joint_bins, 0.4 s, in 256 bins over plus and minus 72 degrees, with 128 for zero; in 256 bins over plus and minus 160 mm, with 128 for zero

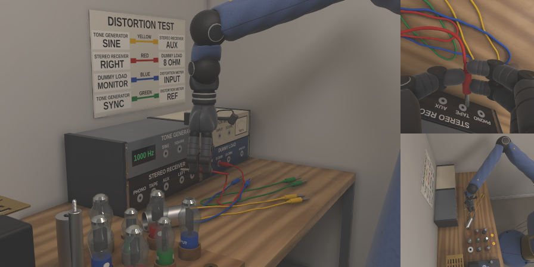R joints 114 35 -121 109 -68 13 36, 737 -192 100, 1 1 -100, -57 82 0, 3, tips 0 -15 158, 15 8 160, -15 14 159. Torso joints 677. Base. Camera -6 528 403, 71 -68 -19, -69 -72 0

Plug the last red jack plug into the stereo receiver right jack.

123 138 127 122 126 123 135 1 128 128 128 128 128 128 128 128 128 128 128 128 128
